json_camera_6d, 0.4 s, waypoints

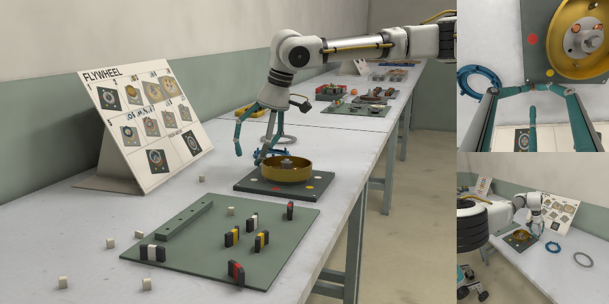R 72 18 1204, -24 90 36, -79 3 -61, 34, tips 0 -11 200, 11 6 200, -40 23 200. Base. Camera 356, 0 -96 -26
{"arm": {"position": [0.072, 0.018, 1.204], "rotation": [0.562, 0.434, -0.704, -0.791, 0.034, -0.611], "gripper": 0.034, "thumb": [0.000, -0.011, 0.200], "index": [0.011, 0.006, 0.200], "middle": [-0.040, 0.023, 0.200]}, "base": [0.000, 0.000, 0.000]}

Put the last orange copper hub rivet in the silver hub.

{"arm": {"position": [0.074, 0.017, 1.203], "rotation": [0.572, 0.383, -0.725, -0.798, 0.058, -0.599], "gripper": 0.031, "thumb": [0.000, -0.010, 0.199], "index": [0.009, 0.003, 0.200], "middle": [-0.040, 0.023, 0.200]}, "base": [0.000, 0.000, 0.000]}
